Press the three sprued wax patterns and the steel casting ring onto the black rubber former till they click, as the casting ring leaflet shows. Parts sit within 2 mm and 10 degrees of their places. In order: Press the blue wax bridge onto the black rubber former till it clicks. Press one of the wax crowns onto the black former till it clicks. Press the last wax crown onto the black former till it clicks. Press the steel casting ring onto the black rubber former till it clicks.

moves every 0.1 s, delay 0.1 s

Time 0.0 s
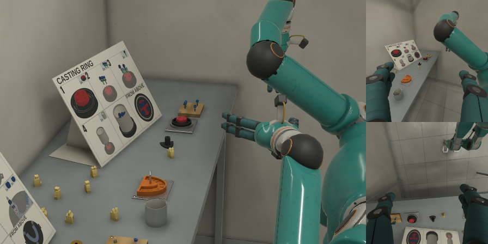C525 R571657660500600501477501403126t500425646i512574647m488574647e551620590 L542636533481517597598508517126t500575645i512426647m488426647e545668416

hold
B500499500
B501495500
B501490500
B502486500
B502481500
B503477500
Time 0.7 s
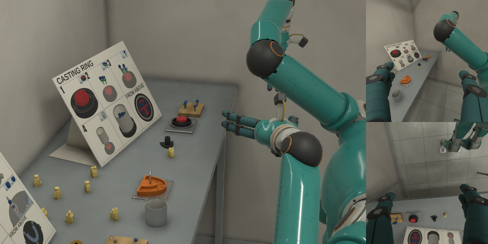C525 R572657663500600501477501403126t500425646i512574647m488574647e551620594 L542636537482517597598508517126t500575645i512426647m488426647e545668419

B503473501
B504470501
B504467500
B504465500
B504464500
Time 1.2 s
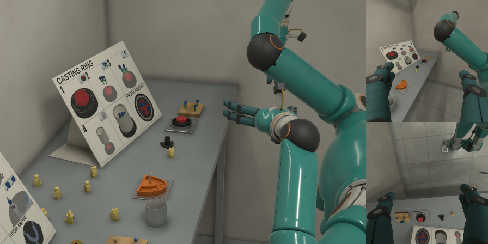C525 R573657678500600501477501403126t500425646i512574647m488574647e553620608 L544636552481517597598508517126t500575645i512426647m488426647e547668434

B504463501
B505462501
B505462500
B504463500
B504465500
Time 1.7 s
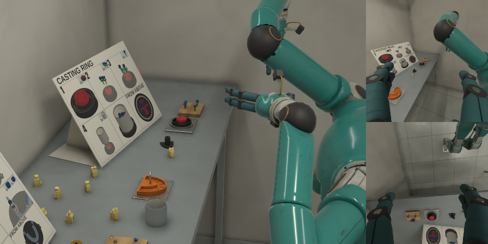C525 R575657698500600501477501403126t500425646i512574647m488574647e555620628 L546636572481517597598508518126t500575645i512426647m488426647e549668454

B504466501
B504469500
B503472500
B503476500
B503480501
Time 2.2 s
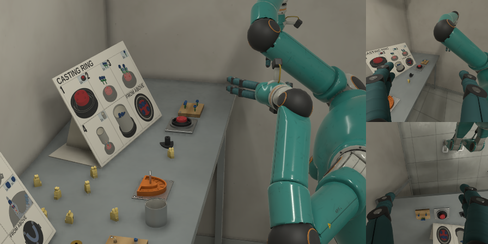C525 R577657716500600501477501403126t500425646i512574647m488574647e557620646 L548636589481517597598508518126t500575645i512426647m488426647e552668471

B502484500
B501488500
B501493500
hold
hold
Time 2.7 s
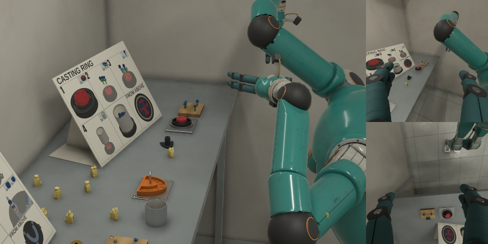C525 R578657724500600501477501403126t500425646i512574647m488574647e558620654 L549636597481517597598508518126t500575645i512426647m488426647e553668479

hold
hold
hold
hold
hold
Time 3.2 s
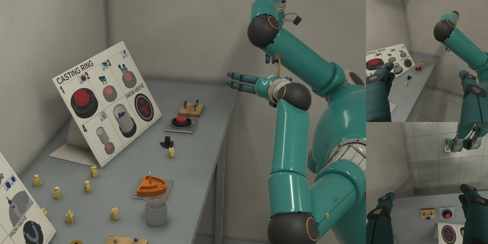C525 R578657723500600501477501403126t500425646i512574647m488574647e558620654 L549636597481517597598508518126t500575645i512426647m488426647e552668479

R498502501499503500500t500506500i500494500m500494500 L493503494497499500500t500494500i500506500m500506500
R495504502497506501500t500512500i500488500m500488500 L485505488494498499500t500488500i500512500m500512500
R491506503495510502500i500489500m500489500 L475508482491497499500t500488500i500512500m500512500
R488507504494513502500t500510499i500490499m500490499 L468511478488496499500t500490500i500511500m500511500
R487508505493515502500t500507500i500489500m500489500 L463514474486495498500t500493500i500511500m500511500
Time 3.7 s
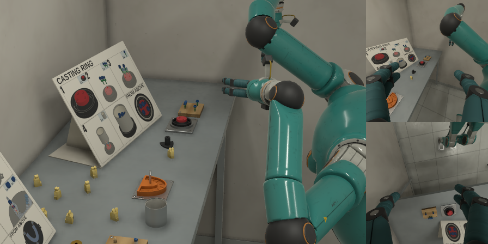C525 R575659724498600496467495406109t500436646i512562647m488562647e557621656 L541639591478527594597509521108t500563646i512438647m488438647e552671480

R486509505492517503500t500506500i500489500m500489500 L461516472485494498500t500495500i500511500m500511500
R485510505492518503500t500505500i500488500m500488500e498503516 L462522471485494498500t500495500i500510500m500510500
R485510505492517503500t500506500i500489500m500489500e504495511 L464527473486494498500t500494500i500504500m500504500
R486509504492517503500t500507500i500489500m500489500e504495511 L467533475489490496500t500493500i500503500m500503500
R486509504492517503500t500508500i500488500m500488500e504495511 L470536478492486495500t500499500i500503500m500503500
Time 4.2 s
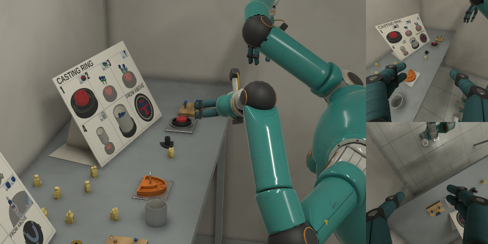C525 R566665727489598482438479425081t500447646i512544647m488544647e556623666 L519653575469552579595511531086t500553646i512450647m488450647e553676478

R486510505492517503500t500509500i500488500m500488500e505494511 L473539480495484494500t500489500i500513499m500513499
R486510505492517503500t500509500i500488500m500488500e504496511 L474542480496483493500t500497500i500501500m500501500
R486510505492518503500t500509500i500489500m500489500e505495510 L475545481496483493500t500490500i500505500m500505500
R486509505492518503500t500509500i500495500m500495500e505495509 L477545482495484494500t500502499i500494500m500494500
R486509505492517503500t500511500i500496500m500496500e501500509 L478545483496485494500
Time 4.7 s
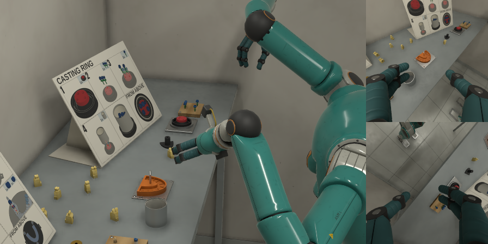C525 R559669729478594474420467450054t500458646i512529647m488529647e558621670 L506674565456561565584504554072t500546646i512457647m488457647e558685476

R485509504492517503500t500512500e499503509 L478544483496485494500
R485510504492517502500t500503499i500495499m500495499e504497507 L481539485496487494500
R486510504492517502500t500512497i500489497m500489497e505495506 L485532488497489495500
R487509505492517503500t500504499i500498499m500498499e502499506 L490522492498492497500
R486510505492518503500t500512498i500494499m500494499e498504506 L493514495499495499500
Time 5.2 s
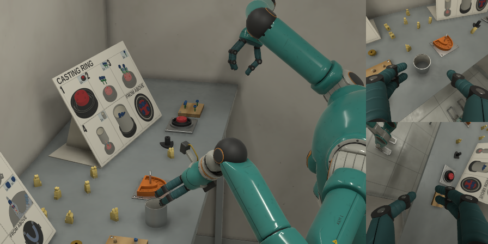C525 R551674731464588469411458483033t500472644i512522645m488522645e559620675 L496695557449570550570500572080t500549645i512452646m488452646e563691475

R485511504492517503500t500499501i500506501m500506501 L496507497499498500500
R486510504493517503500i500505501m500505501
R487510504493517503500
R486510504492518503500 L500500500
R486510504492518503500
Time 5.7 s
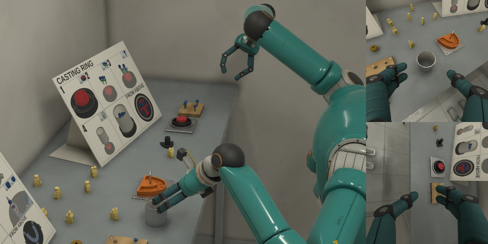C525 R543680733450581471414453518036t500473645i512526646m488526646e558623678 L495697555448571548568500573080t500549645i512452646m488452646e564692474

R486510504492517502500
R485510504492517502500
R485510504492517503500
R486510504492517503500
R486509503492517503500
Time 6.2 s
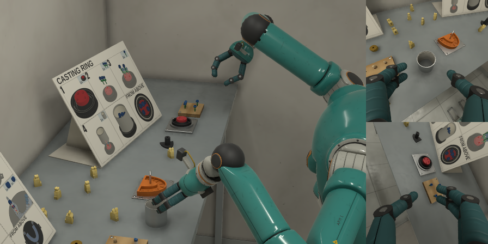C525 R535685736437574477427454551036t500473645i512526646m488526646e556626678 L495697556448571548568500573080t500549645i512452646m488452646e564692474

R486510503492518503500
R486510503492518503500
R486510503492517502500e494508492
R486510503492517502500
R487509503493517503500
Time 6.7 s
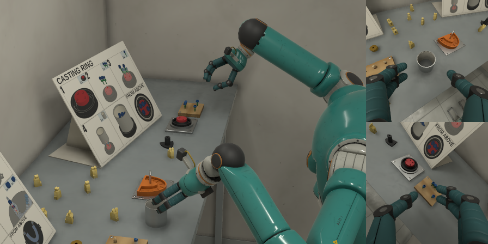C525 R526691738427568489453462580037t500473645i512526646m488526646e553629674 L495697556448571548568500573080t500549645i512452646m488452646e563692474

R487508502492517503500
R488509502492518503500
R486511503492518502500
R482516503492517502500
R480519504493516502500
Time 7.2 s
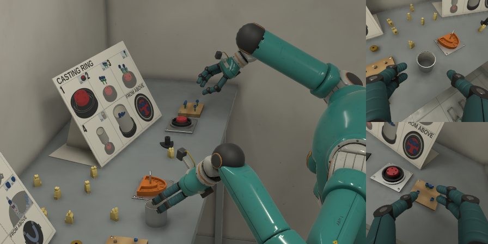C525 R519695740423564503481472594037t500473645i512526646m488526646e552630670 L495697555448571548568500573080t500549645i512452646m488452646e563692474

R483518503494515502500
R487514502495512502500
R492510501496508502500
R495506501498505501500
R498503501499503500500
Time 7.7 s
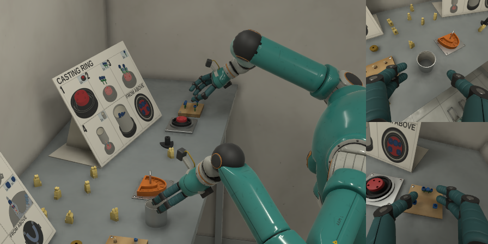C525 R512703741422561513502482598037t500473645i512526646m488526646e549635667 L495697556448571548568500573080t500549645i512452646m488452646e563692474

R499501499
hold
R499500500
hold
hold
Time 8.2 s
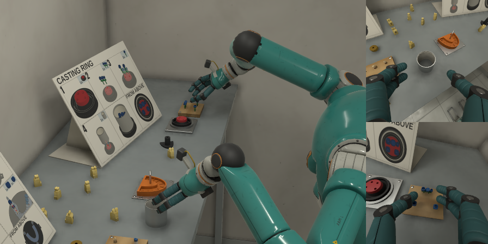C525 R511703741423562514504482598037t500473645i512526646m488526646e549635666 L495697556448571548568500573080t500549645i512452646m488452646e563692474

hold
R494505501501500500500
R488510502502500500500
R486512502
R487510502502499500500
R490507502
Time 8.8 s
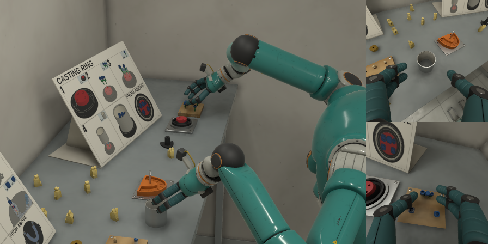C525 R507707742423561515504480598037t500473645i512526646m488526646e548638666 L495697556448571548568500573080t500549645i512452646m488452646e563692474

R493505501
hold
R499501500
Rt500503500i500497500m500497500
Rt500510500i500489500m500489500
Rt500502500i500498500m500498500
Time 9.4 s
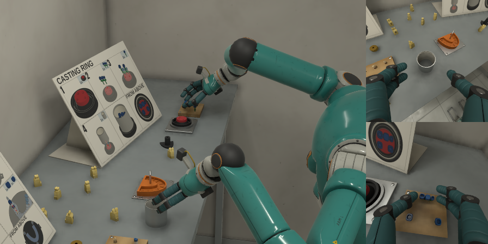C525 R504709743422561515503479598036t500473645i512526646m488526646e547641666 L495697556448571548568500573080t500549645i512452646m488452646e563692474

Rt500501500i500499500m500499500
Rt500499500i500496500
Ri500496500
Ri500496500
Rt500502500i500499500m500499500
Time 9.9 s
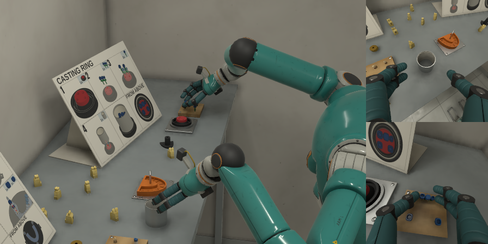C525 R504709743422561515503479598028t500476645i512519646m488523646e547641666 L495697556448571548568500573080t500549645i512452646m488452646e563692474

Rt500506498i500498499m500496499
Rt500509497i500495498m500493498
Rt500509497i500494498m500492498
Rm500491498
hold
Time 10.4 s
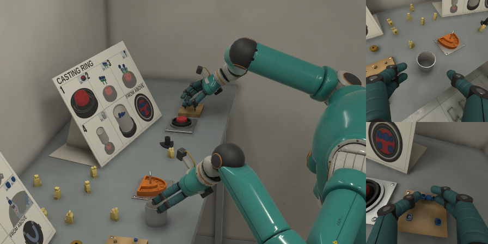C525 R504709743422561515503479598022t500480644i512514645m488523646e547641666 L495697556448571548568500573080t500549645i512452646m488452646e563692474

Rm500490497
Ri500499500m500489497
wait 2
R500499500
R500497500
R500494500
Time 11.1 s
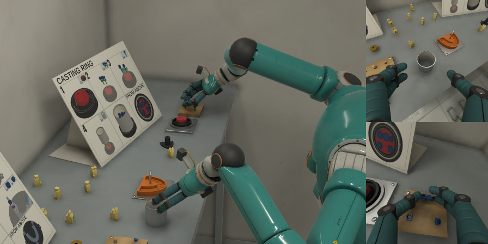C525 R504709743422561515503479598020t500481644i512512644m488523647e547640666 L495697556448571548568500573080t500549645i512452646m488452646e563692474

R499491500
R500488500
R500486499
R499486497
R498488490
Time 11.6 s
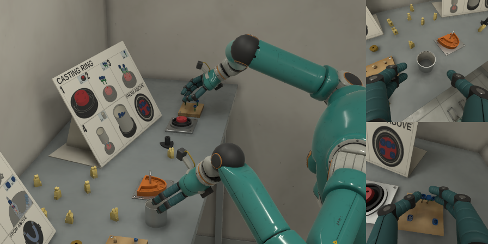C525 R504704743422561515503479598020t500481644i512512644m488523647e548637665 L495697556448571548568500573080t500549645i512452646m488452646e563692474

R497490481
R495494470501500499500
R494497462
R494499457502500499500e502512450
R494500457e503518448
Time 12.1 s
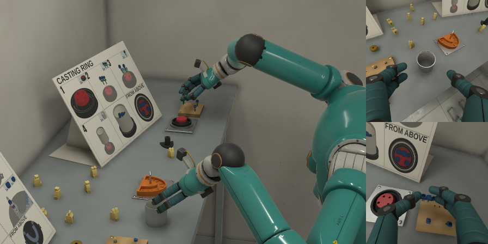C525 R502699730423562516503478598020t500481644i512512644m488523647e550634652 L495697556448571548568500573080t500549645i512452646m488452646e563692474

R493500461502500500500e508511456
R494500467502500500500
R496501474
R498502482
R499504491
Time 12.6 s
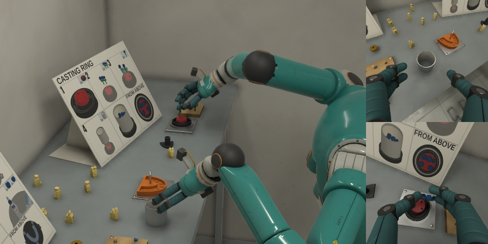C525 R499699711423561518503475597020t500481644i512512644m488523647e554639630 L495697555448571548568500573080t500549645i512452646m488452646e563692474

R499506497
R500505500
hold
hold
hold
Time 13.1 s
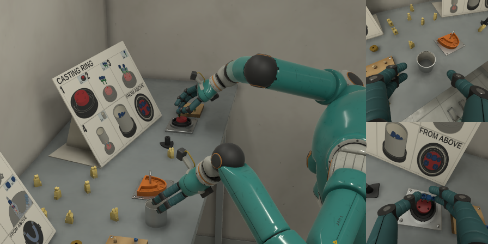C525 R499701709423561518503475597020t500481644i512512644m488523647e554641628 L495697556448570548568500573080t500549645i512452646m488452646e563692474

hold
R500501500502500500500t500506499i500499500m500488496
R499502499504501500500
R499503499505502500500
R499503499505502500500
R500504499
R500505499
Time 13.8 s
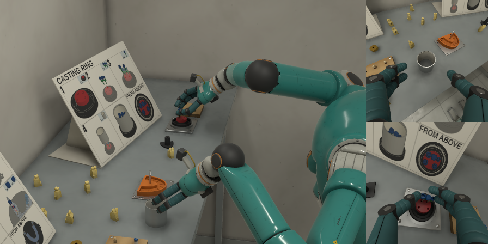C525 R498702709424560524505469595020t500480645i512511644m488522646e555644625 L495697555448571548568500573080t500549645i512452646m488452646e563692474

R500506500
R500506500
R500505500
R500505500
R500505500
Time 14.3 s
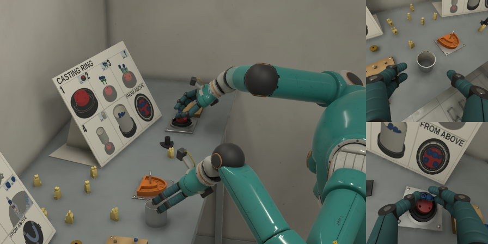C525 R498704709424560524505468595020t500480645i512511644m488522646e554646624 L495697556448571548568500573080t500549645i512452646m488452646e563692474

hold
hold
hold
R500500500500500500500
hold
hold
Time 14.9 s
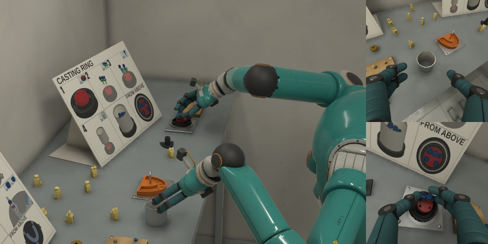C525 R498705709423560524505468595020t500480645i512511644m488522646e554646624 L495697555448570548568500573080t500549645i512452646m488452646e563692474

hold
Rm500489497
Rt500503499m500495499
Rt500499500m500501500
Rt500498500i500502500m500502500
Rt500497500i500504500m500503500
Rt500496500i500505500m500503500
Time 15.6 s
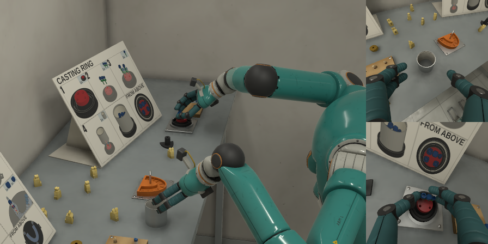C525 R498705709424560524505468595024t500478645i512512644m488525647e554646624 L495697556448571548568500573080t500549645i512452646m488452646e563692474

Rt500496500i500505500m500503500
Ri500509501m500501500
Ri500509502m500498500
R504498499t500499500m500498500
R509496497t500501500i500501501
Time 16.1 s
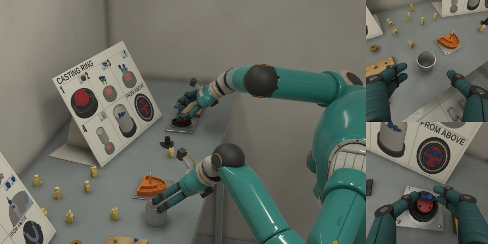C525 R498705709424560524505468595033t500474645i512522646m488526647e554646624 L495697556448571548568500573080t500549645i512452646m488452646e563692474

R513489498t500505500i500496501m500491500
R513482503500499500500m500490500
R516485517501498501500t500505500i500496500m500495500
R519495532501496502500t500505500i500495500m500495500
R522503542500495503500t500505500m500498500
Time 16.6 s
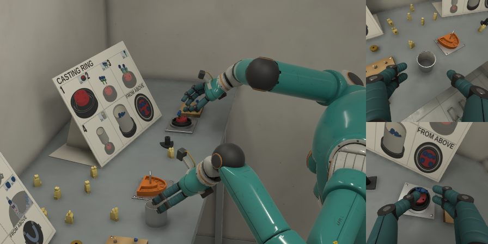C525 R506699712422559523504467594022t500479645i512519647m488518647e555642626 L495697555448570548568500573080t500549645i512452646m488452646e563692474

R522505546500495503500t500502499i500498499m500497499
R523504546501495503500t500501500i500499500m500499500
R523503545501495503500t500501500
R520504540501496503500
R517506533501497502500
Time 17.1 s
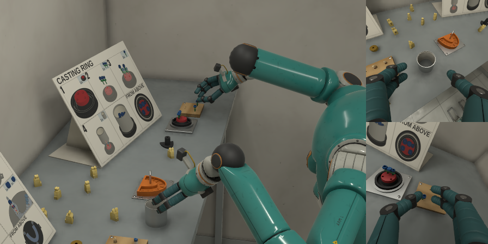C525 R519702738417554516496466594016t500483645i512516647m488516647e546643662 L495697556448570548568500573080t500549645i512452646m488452646e563692474

R512506523
R507506513
R503504506
R501503503
hold
